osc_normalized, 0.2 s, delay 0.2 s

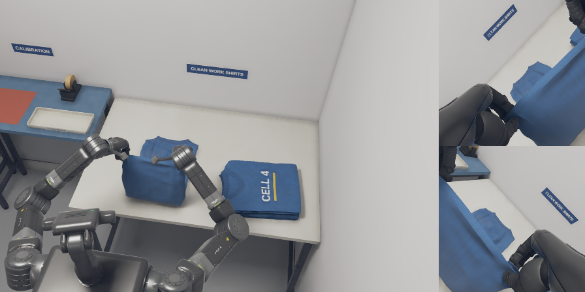R 584 -116 1075, 4 1 -100, 96 27 5, 3, tips 15 37 124, 16 55 125, 3 55 126, -13 47 122, -28 49 109. L 582 113 1074, 5 -1 -100, -96 26 -5, 0, tips 17 -49 120, 21 -60 125, 4 -57 124, -13 -53 122, -28 -55 109. Base. Camera -453 -375 2444, 65 6 -76, 14 -99 4

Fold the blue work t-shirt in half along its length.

[0.125, -0.004, -0.111, -0.004, 0.005, -0.017, 1.00, 0.000, 0.000, 0.000, 0.000, 0.000, 0.000, 0.000, 0.000, 0.000, 0.000, 0.000, 0.000, 0.000, 0.000, 0.000, 0.128, 0.003, -0.112, 0.003, -0.004, 0.009, 1.00, 0.000, 0.000, 0.000, 0.000, 0.000, 0.000, 0.000, 0.000, 0.000, 0.000, 0.000, 0.000, 0.000, 0.000, 0.000, 0.000, 0.000, 0.000]
